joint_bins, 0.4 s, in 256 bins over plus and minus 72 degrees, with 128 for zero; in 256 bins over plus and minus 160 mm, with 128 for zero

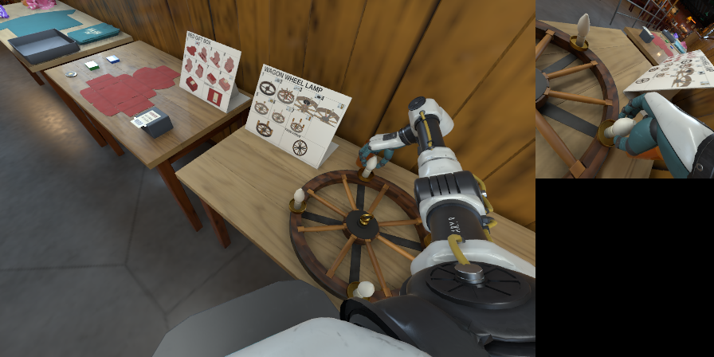R joints 39 49 45 73 -89 -80, 446 -570 911, -2 1 -100, 66 75 0, 30, tips 15 24 125, 24 68 125, 6 69 125, -10 40 66, -22 39 60. Torso joints 407. Base. Camera 68 -32 1503, 58 -21 -78, -34 -94 0

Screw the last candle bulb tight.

91 140 169 136 165 187 37 128 132 127 127 126 128 128 125 128 128 128 128 128 128 128 128 128 128 128
